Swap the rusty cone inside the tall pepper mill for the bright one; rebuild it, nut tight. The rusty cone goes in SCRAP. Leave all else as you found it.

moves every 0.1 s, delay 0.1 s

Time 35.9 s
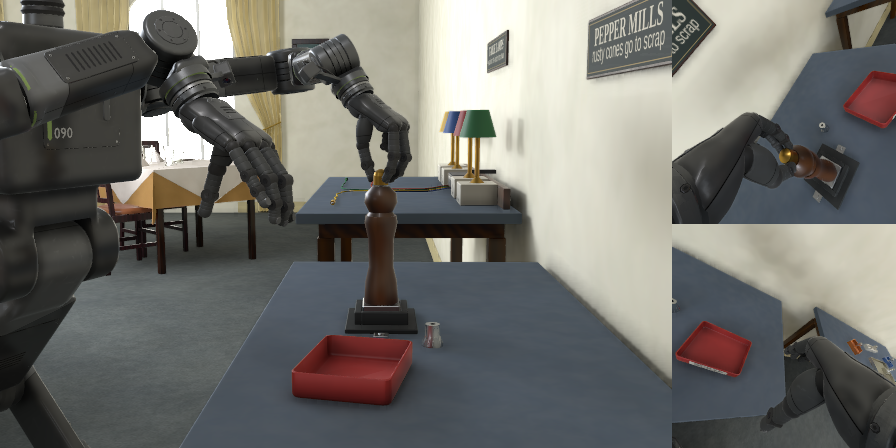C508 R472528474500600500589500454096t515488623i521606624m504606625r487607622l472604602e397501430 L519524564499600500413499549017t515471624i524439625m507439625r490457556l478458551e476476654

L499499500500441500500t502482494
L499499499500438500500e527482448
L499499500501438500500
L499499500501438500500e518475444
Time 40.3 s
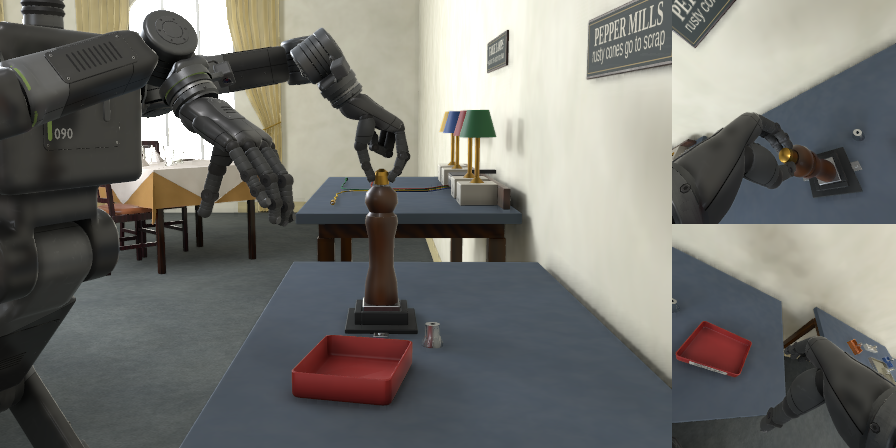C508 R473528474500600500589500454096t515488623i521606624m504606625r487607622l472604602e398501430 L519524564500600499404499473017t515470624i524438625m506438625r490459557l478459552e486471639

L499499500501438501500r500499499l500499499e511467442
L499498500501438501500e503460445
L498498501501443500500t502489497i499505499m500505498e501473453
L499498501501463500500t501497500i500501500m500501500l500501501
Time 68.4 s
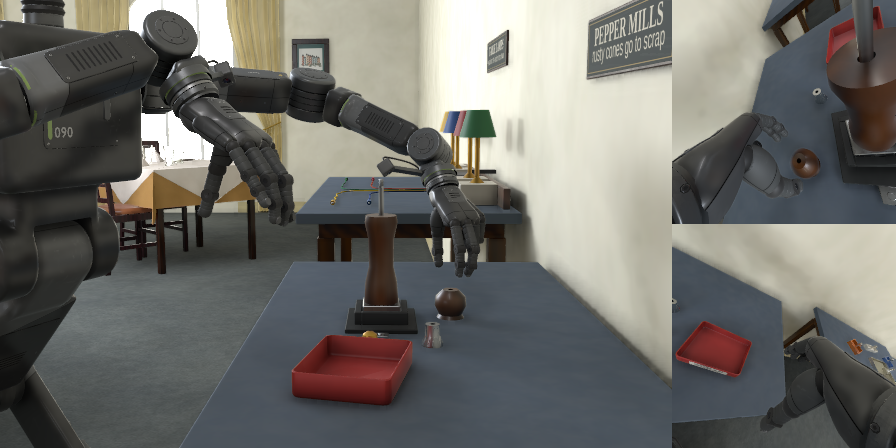C508 R473528474500600500589500454096t515488623i521606624m504606625r487607622l472604602e397501430 L550565572500600500462500593069t515495624i524412625m506411626r490460566l479461560e486488639

Lt500513499i494486499m499539470
Lt500514498i493487498m501533457
hold
Lt500505499m501505484
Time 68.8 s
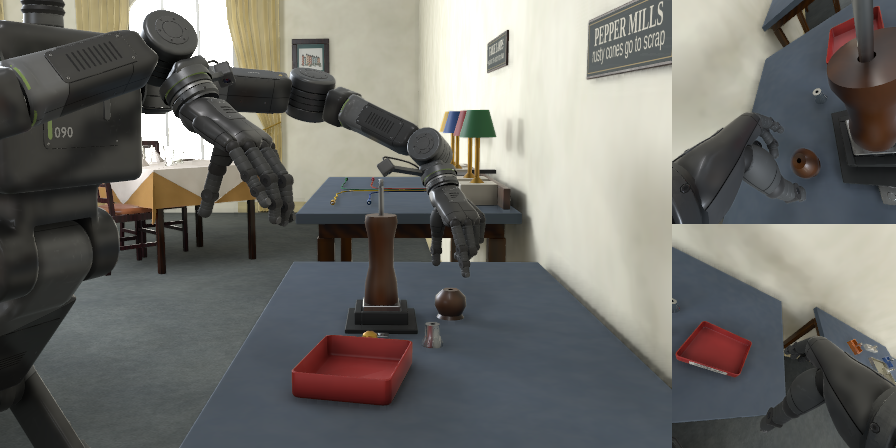C508 R473528474500600500589500454096t515488623i521606624m504606625r487607622l472604602e397501430 L550565572500600500462500593068t515507624i518397624m505452594r490460566l479461560e486488639

Lm500502493
Lm500500495
hold
hold
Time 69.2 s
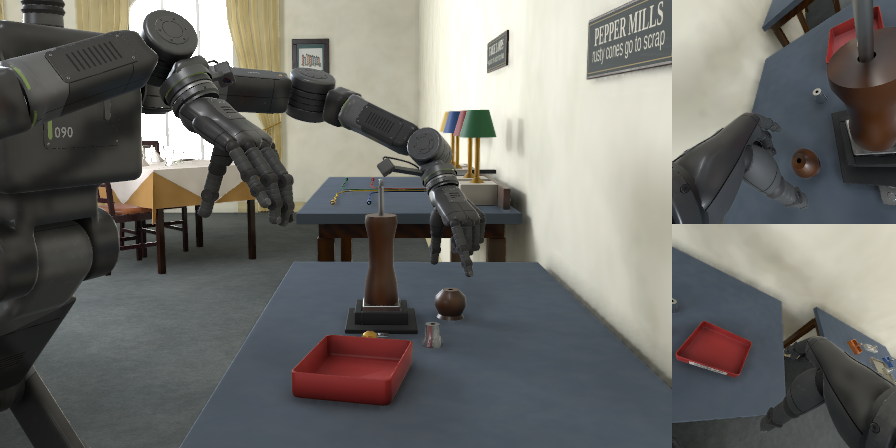C508 R473528474500600500589500454096t515488623i521606624m504606625r487607622l472604602e397501430 L550565572500600500462500593072t515512623i515394624m506457576r490460566l479461560e486488639

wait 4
L495494500498497502500t500491502i500509502
L491488501496493504500t500485502i500515502
L486482503493488506500t500484501i500516501
L483479503492485507500t500494501i500505501m500500499
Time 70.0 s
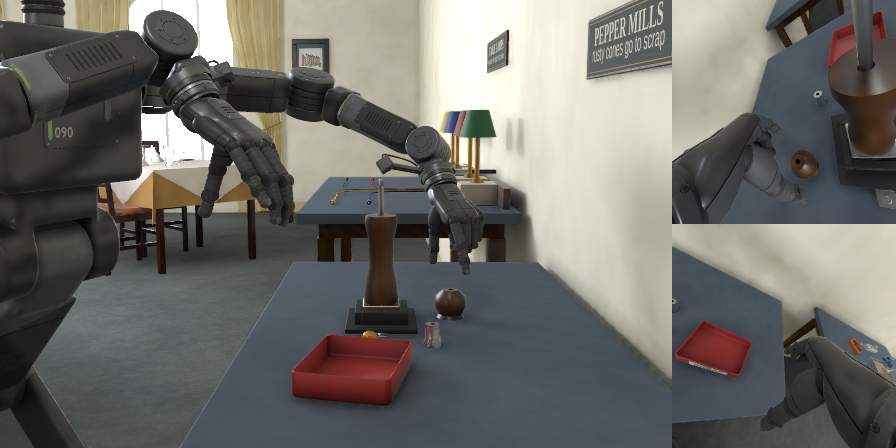C508 R473528474500600500589500454096t515488623i521606624m504606625r487607622l472604602e397501430 L549563572498600498458501591060t515504624i515404625m506456575r490460566l479461560e485488641

L481478504491484508500t500501500i500500499m500501500
L481476503491484509500t500497500i500502500
L481477504491484509500t500493500i500505500m500500499l500500499
L481477504491484509500t500501500i500502500m500499500l501500500
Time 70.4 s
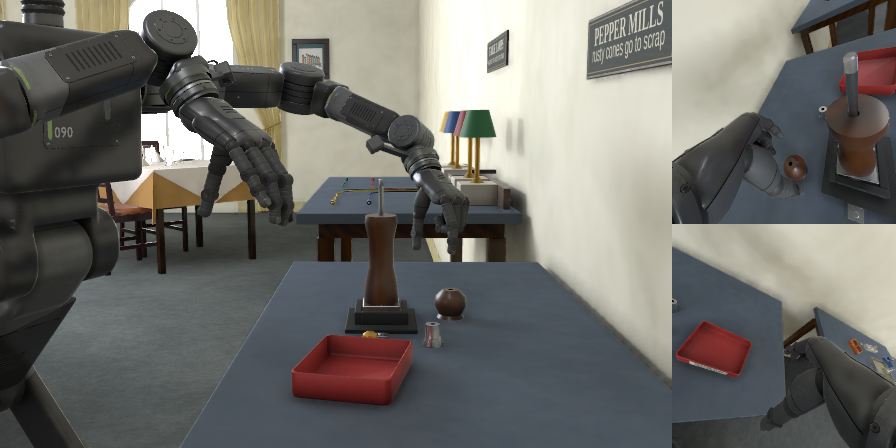C508 R472528474500600500589500454096t515488623i521606624m504606625r487607622l472604602e397501430 L542555573489598485440506580049t515498625i515410625m506457574r490460566l479461560e480484650

L481477504491484509500t500502500
L481477504491484509500t500493500i500507500m500500499r500500499l500500499
L480477503490484509500t500500499i499500500m500501500r499500500l499500500
L480477503490483509500t500500499i500501500
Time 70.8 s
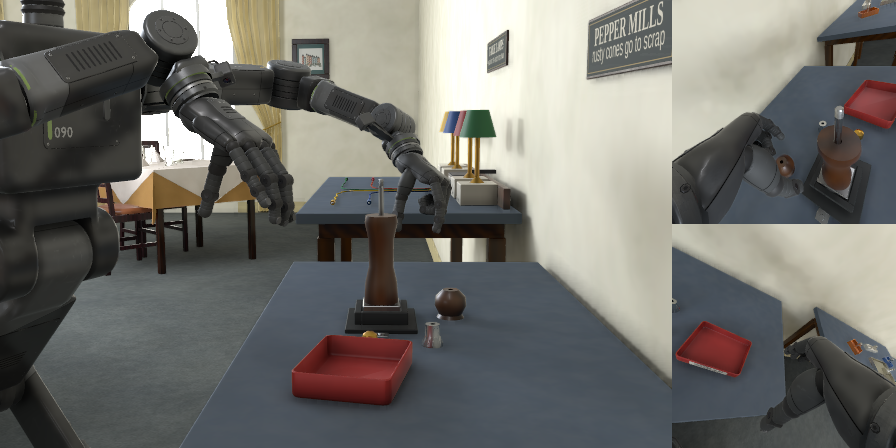C508 R473528474500600500589500454096t515488623i521606624m504606625r487607622l472604602e397501430 L535546575483594470423506564044t515494625i515414625m506456574r491460566l479461559e473482659

L480478503491484509500t500502500i500496500m500500501r500500501l500500501
L481479503491484509500
L480485497492486508500
L481494491493488506500t500498500i500502500
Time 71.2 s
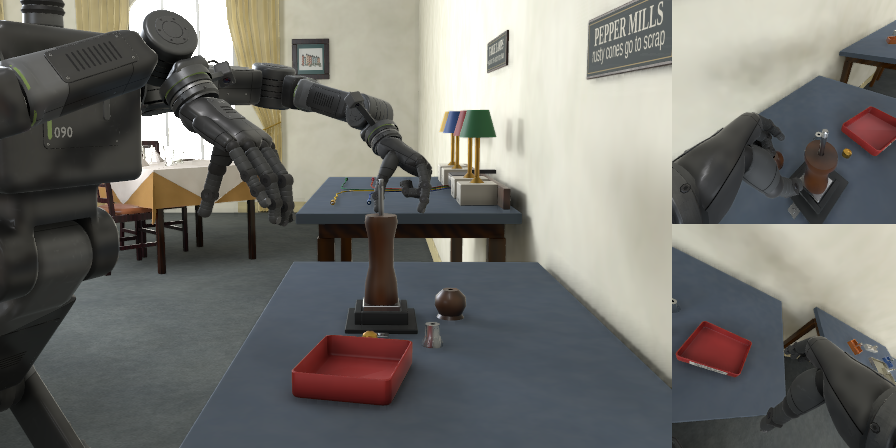C508 R472528474500600500589500454096t515488623i521606624m504606625r487607622l472604602e397501430 L528538575480587454411504545044t515494625i515413626m506457574r490460566l478461560e464483666

L483506483496492504500t500497500i500503500r500500499l501500499
L487515478498496503500t501491500i501509500m500500497r500500498l501499498
L490518477t500501500i500499500m500500499r499500500l501500500
L493516480t500493500i500506500r500500499l500500499e515497489
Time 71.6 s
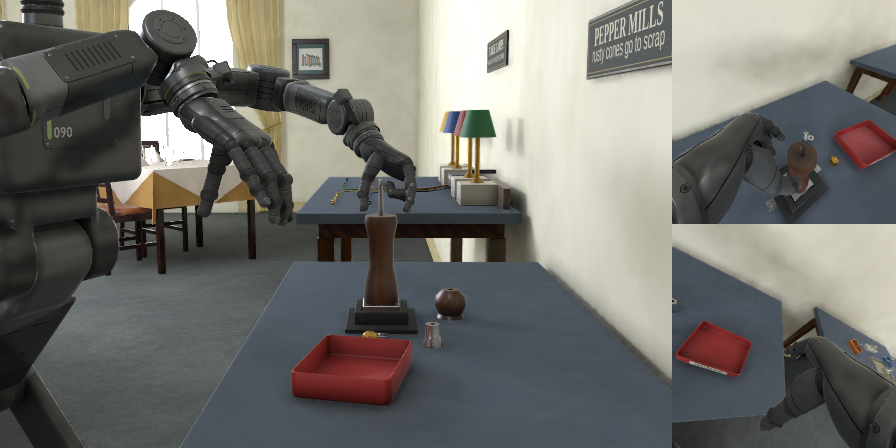C508 R472528474500600500589500454096t515488623i521606624m504606625r487607622l472604602e397501430 L521539570481582446406500533039t515490625i515417626m506456574r490460565l479461559e463484667

L495509487t500503500i500497500m500500502r500500501l500500501e510496493
Lm500500501
Li500496500l500500501
Lt500498500i500503500
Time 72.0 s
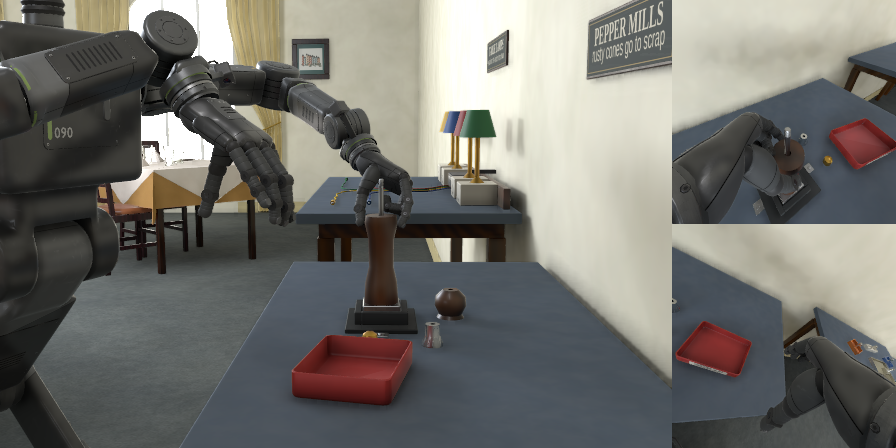C508 R473528474500600500589500454096t515488623i521606624m504606625r487607622l472604602e397501430 L520543565481582446406500533039t515490625i515417626m506457574r490460566l479461559e467483664

Lt500496500
hold
Lt500496500i500505500
L499499500t500501500i500501500
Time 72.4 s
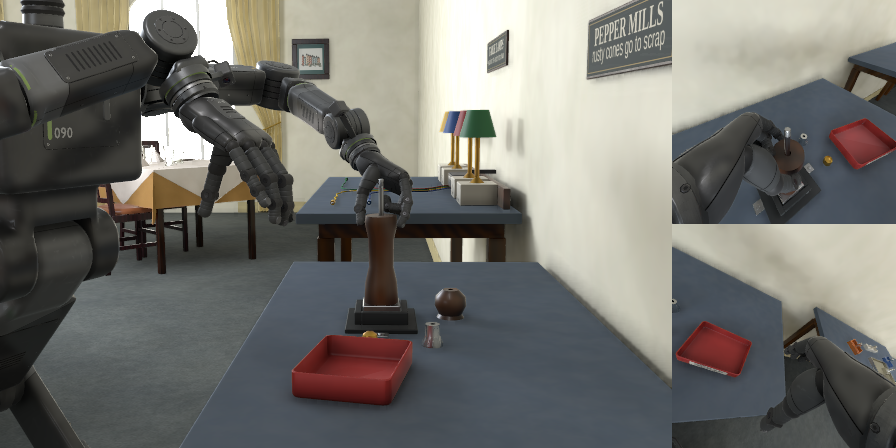C508 R472528474500600500589500454096t515488623i521606624m504606625r487607622l472604602e397501430 L520543565481582446406500533035t515488625i515419626m506457574r490460566l479461560e467482664

Lt500493499i500508499m500500499r500500499l500500499
Lt500485498i501515498m500500497r500500497l501500497
Lt501480497i502520497
Li502519497m500500497r500500497l501499497
Lt501478496i502521496m500500497r500500497
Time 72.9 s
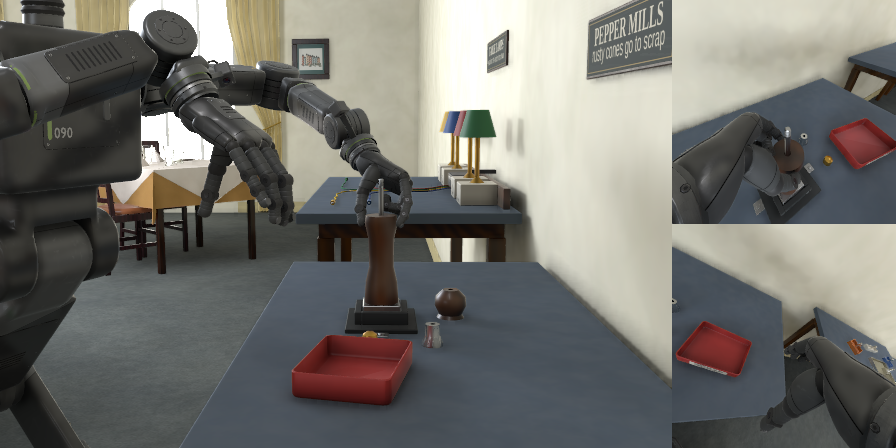C508 R472528474500600500589500454096t515488623i521606624m504606625r487607622l472604602e397501430 L520543565481582446406500533033t515486624i515421625m506457572r490460563l479461557e467483664

Lm500500497r500500497l500500498
Lm500500497r500500497l500500498
Lm500500497l500500498
Lm500500497r500499497l500499498
hold
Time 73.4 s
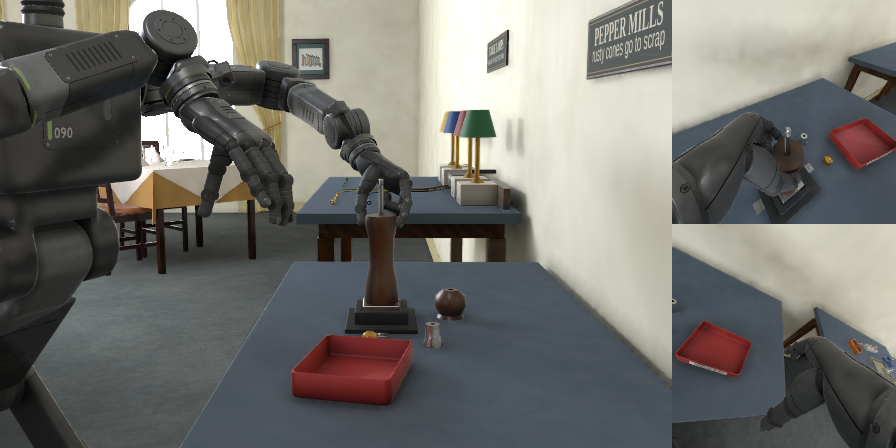C508 R472528474500600500589500454096t515488623i521606624m504606625r487607622l472604602e397501430 L520543565481582446406500533032t516486624i515421625m506456566r490460559l479460553e467483664

Lm500499497l500499498
L500499499r500499499
hold
hold
Lt500479497r499499499
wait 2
L499487500
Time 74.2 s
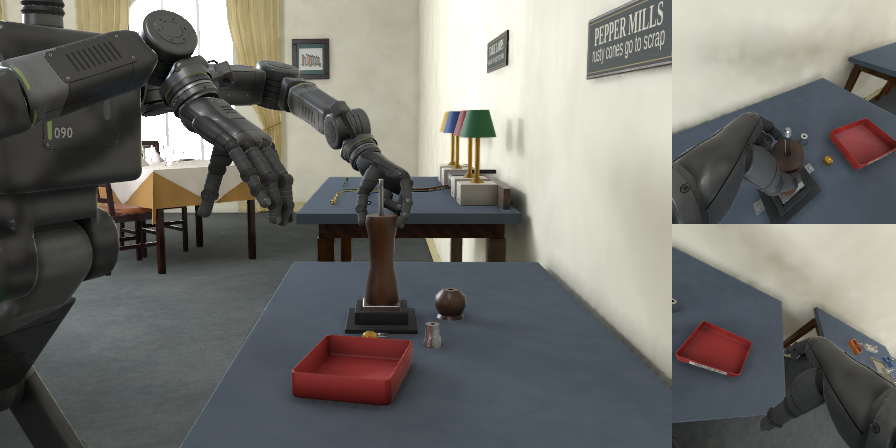C508 R472528474500600500589500454096t515488623i521606624m504606625r487607622l472604602e397501430 L520543565481582446406500533033t516486624i515422625m506455563r490458556l478459551e467482664

L499473500
L499455499
L498445499
L499438499
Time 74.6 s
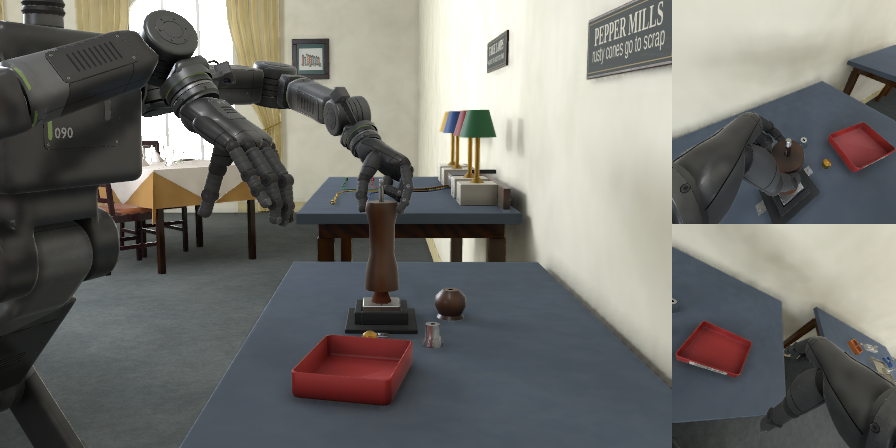C508 R473528474500600500589500454096t515488623i521606624m504606625r487607622l472604602e397501430 L520535565481582446406499533033t515486625i515422625m506455563r490458556l478459551e465482665

L499439499
L499439499
L499439499
L499439499e503483495
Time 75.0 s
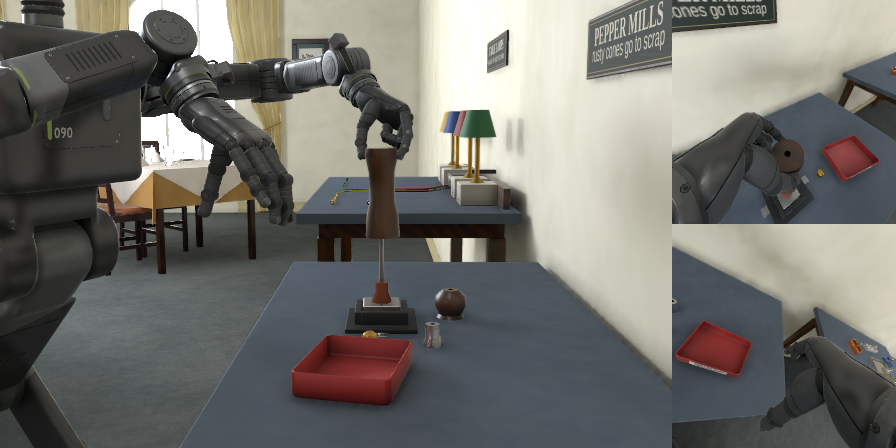C508 R472528474500600500589500454096t515488623i521606624m504606625r487607622l472604602e397501430 L520512565481582446406500533033t515486625i515422625m506455563r490458556l478459551e464479666

L500441500e505483494
L507448504e506485493
L516463509e506489493
L526491515500499500500
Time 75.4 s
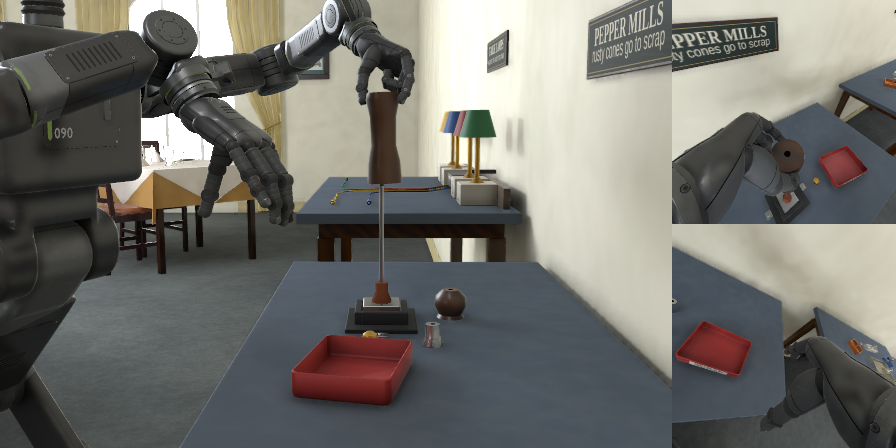C508 R472528474500600500589500454096t515488623i521606624m504606625r487607622l472604602e397501430 L521490565481582446406500533033t514486625i515422625m506455563r490458556l478459551e466474664

L533518520
L534536523
L532542524
L529543524500499499500
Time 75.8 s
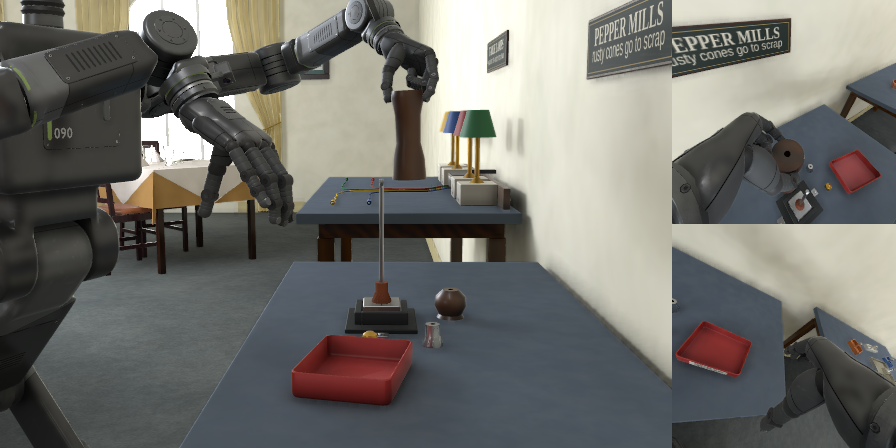C508 R473528474500600500589500454096t515488623i521606624m504606625r487607622l472604602e397501430 L533493573481582446406500533033t514486625i515422625m506455563r490458556l478459551e467474663

L527543524
L526543524
L526543524500499500500
L526543523e508505492
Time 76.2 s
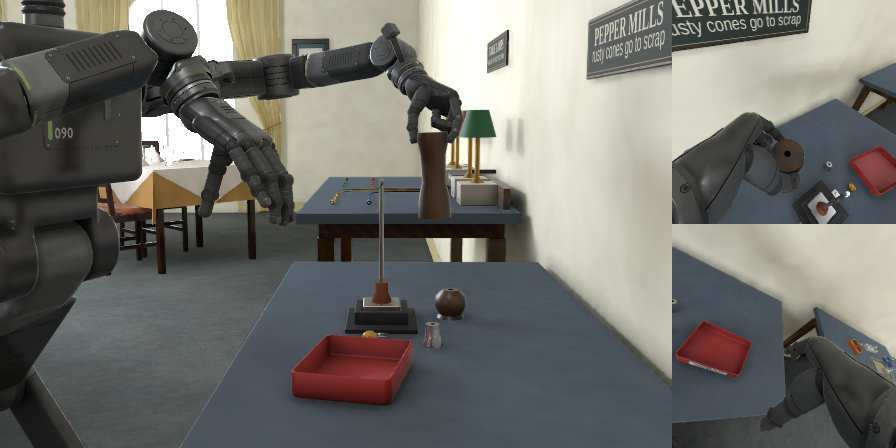C508 R473528474500600500589500454096t515488623i521606624m504606625r487607622l472604602e397501430 L545511582482582446405500532033t514486625i515422625m506455563r490458556l478459551e468478663

L527544523e510505491
L526544523500499499500e513507488
L525546523
L520547518
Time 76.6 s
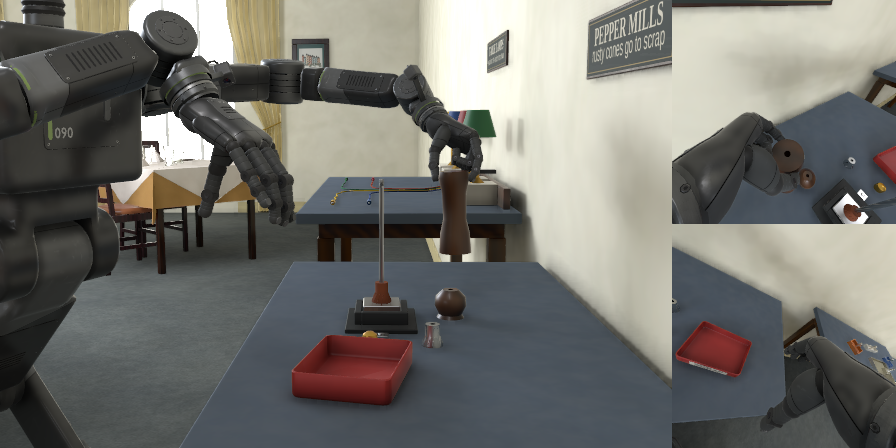C508 R473528474500600500589500454096t515488623i521606624m504606625r487607622l472604602e397501430 L556529591481582445405500532033t514486625i515422625m506455563r490458556l478459551e472481659

L513547513
L506540507
L502529503
L499518500t503478496r500499499l500499500
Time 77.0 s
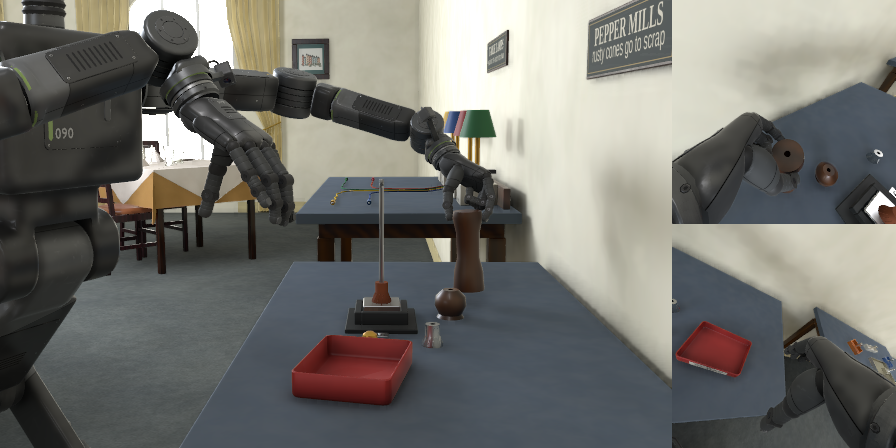C508 R473528474500600500589500454096t515488623i521606624m504606625r487607622l472604602e397501430 L562548597482582445405500531033t514486625i515422625m506455563r490458556l478459551e477488654

L498510499
L499503499
L498502500501499500500
hold
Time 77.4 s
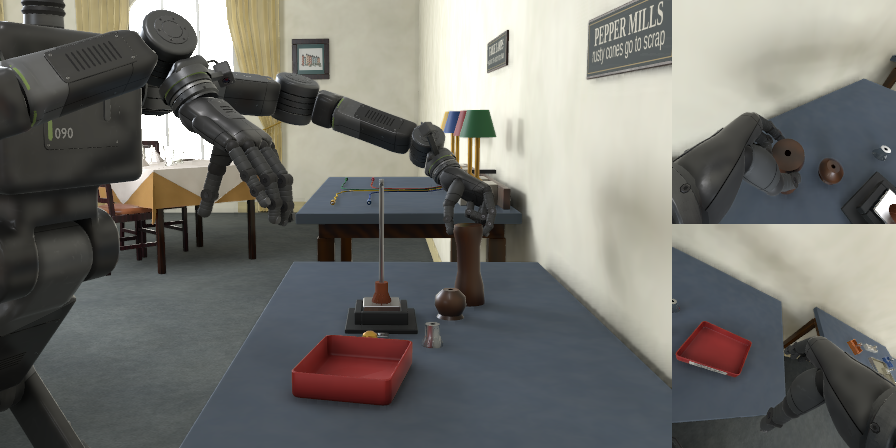C508 R472528474500600500589500454096t515488623i521606624m504606625r487607622l472604602e397501430 L563553597483582445405501531032t516486625i515422625m506455563r490457556l478458551e477490653

Lt499479496
hold
Rt505503501i500503499
Rt534524502i501513494m500508499r500503499
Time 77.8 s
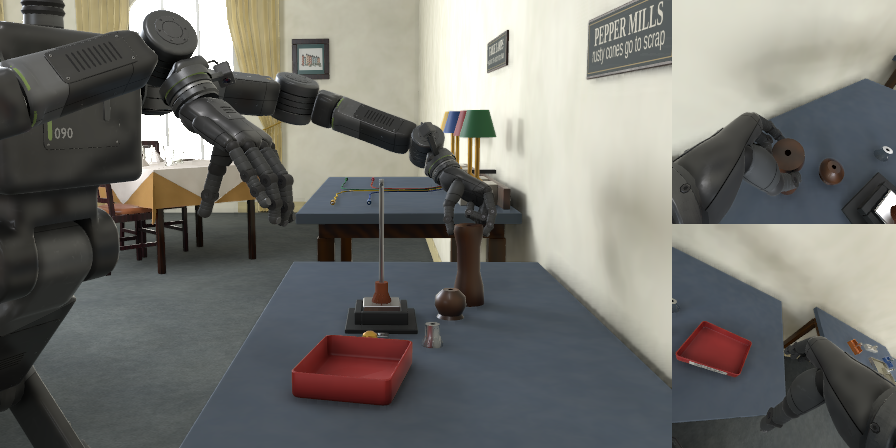C508 R472528474500600500589500454096t515488623i521606624m504606625r487607622l472604602e397501430 L563553597483582445405501530032t517486624i515422625m506455563r490457556l478458551e477490653

Rt556554489i503522488m500522495r499512496l498504497
Rt551579468i505531477m500535486r497524488l494507495
Rt513586454i504524480m500531484r496527484l491513489
Rt485563462m501519487l491515486
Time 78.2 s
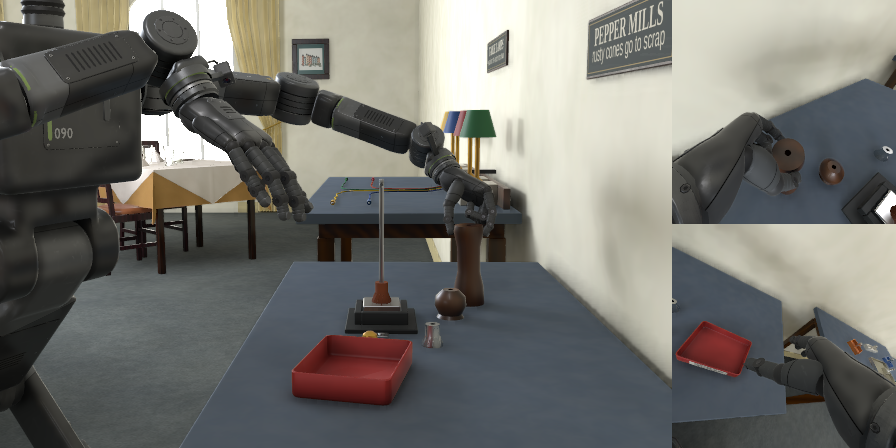C508 R472528474500600500589500454065t578555604i525633608m504637616r485626614l468607600e397501430 L563553597483582445405501530032t516486624i515422625m506455563r490457556l478458551e477490653

Rt478533480m501510491r498510492l494511489
Rt490509496i499500500m500504496r499504496l497505494
Rt497495505i494479516m499481513r500493505l499502498
Rt494480511i491447526m499432518r502455518l501481511
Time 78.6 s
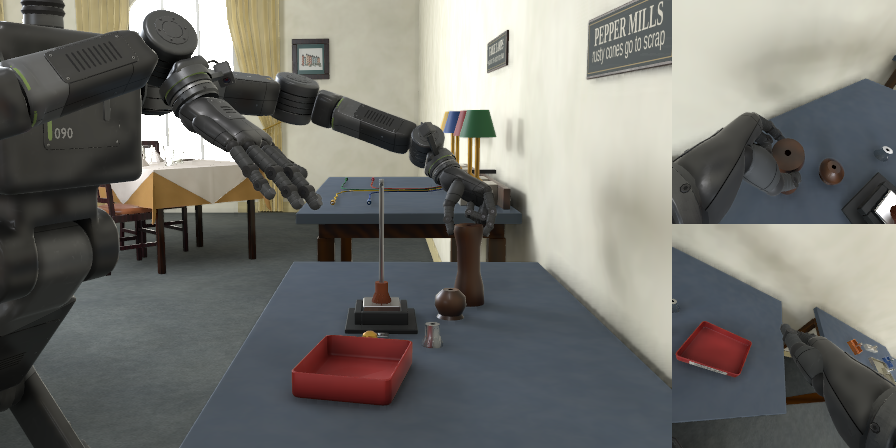C508 R473528474500600500589500454028t559601577i525637605m504650606r483640603l462618591e397501430 L563553597483582445405501530032t516486624i515422625m506455563r490457556l478458551e477490653

Rt484467510i493424518m501402486r505413499l509441508
Rt472458501i497439506m502423457r506416461l515425480 Lt498479496i503521496
Rt471462494i500467498m502466458r505453447l512447458
Rt482477494i501488498l509483463
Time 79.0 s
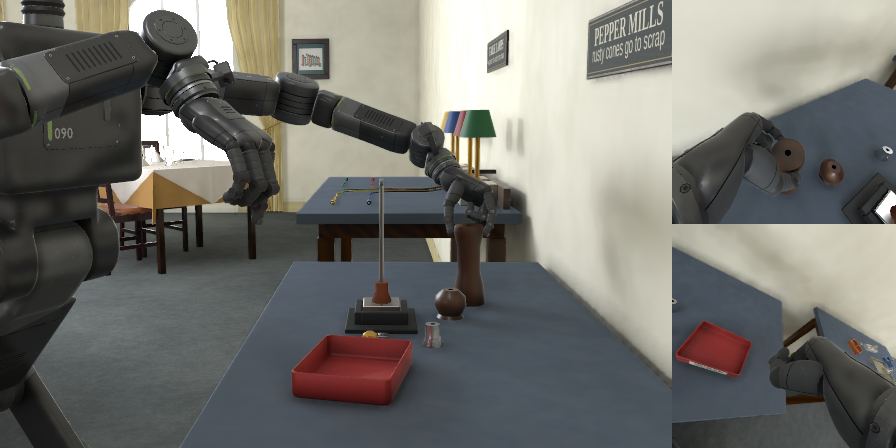C508 R472528474500600500589500454000t537562586i516559627m505547589r489544588l472545587e397501430 L563553597483582445405501530032t516486624i516422625m506455563r490457556l478458551e477490653

Rt491491497i500497499
Rt497497499i500497499m500499495r500500497l501500495
Rt498498499i500496499l500500498 L499498500500500500500
hold
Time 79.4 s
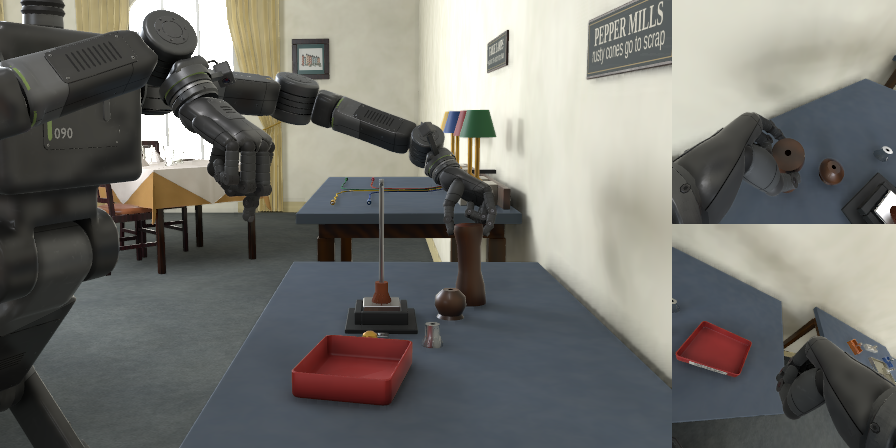C508 R472528474500600500589500454000t523545582i517550625m506544576r490541567l478539560e397501430 L563553597483582445405501530032t515486624i516422625m506455563r490457556l478458551e477490653

Rt499499499
Rt499499499i500499500
L499498500
Rt499500500
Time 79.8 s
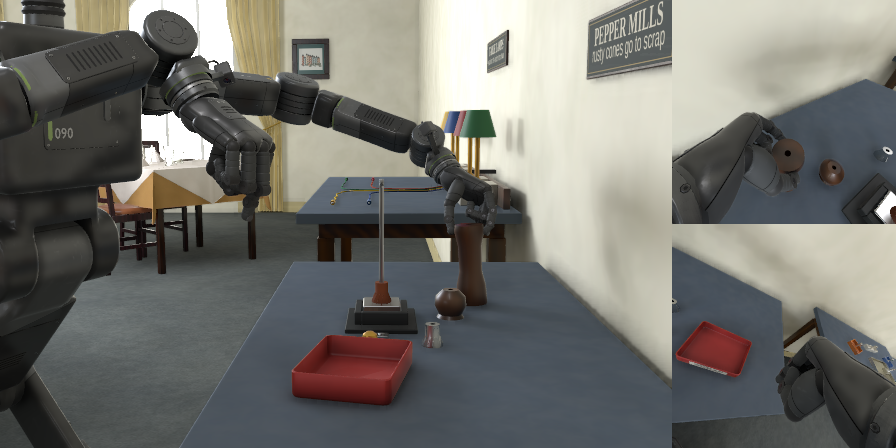C508 R473528474500600500589500454000t522544580i517548624m506543575r490541566l478539560e397501430 L563553597483582445405501530032t514486624i516422625m506455563r490457556l478458551e477490653

L499498499t502479497i501521496
hold
hold
hold
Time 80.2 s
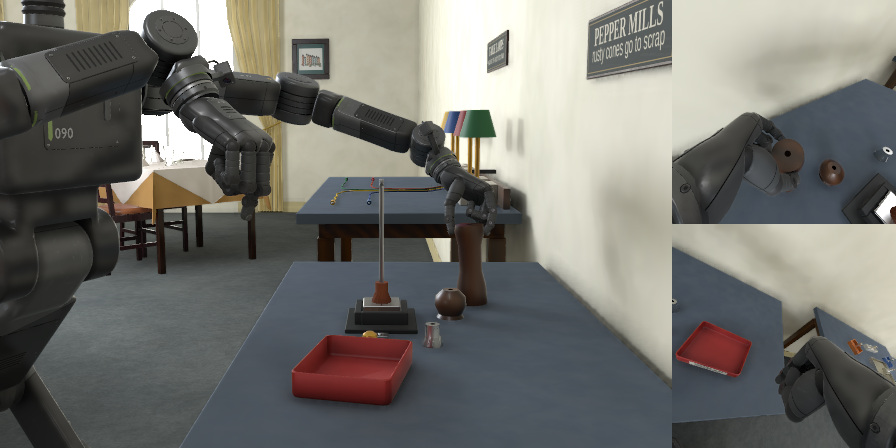C508 R473528474500600500589500454000t521544580i517547624m506543575r490541566l478539560e397501430 L563553597483582445405501530032t514486624i516422625m506455563r490457556l478458551e477490653

hold
hold
Lt503479496
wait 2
Lt501489499i501511499
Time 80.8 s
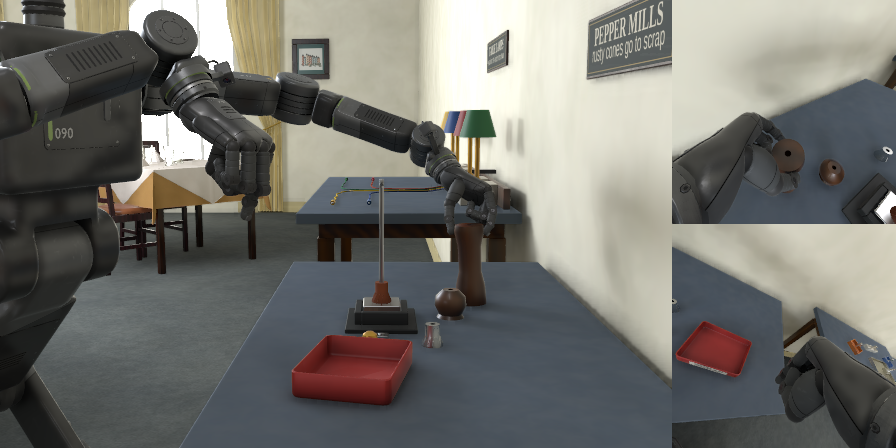C508 R473528474500600500589500454000t521544580i517547624m506543575r490541566l478539560e397501430 L563553597483582445405500530032t515486624i515422625m506455563r490457556l478458551e477490653

Lt499500500i501500500
Lt499501500i500499500
Lt499501500i500499500
Lt500502500i500499500
Li500499500
R501502505501498499500 L499494501t500506500i500494500m500501503r500501502l500501501
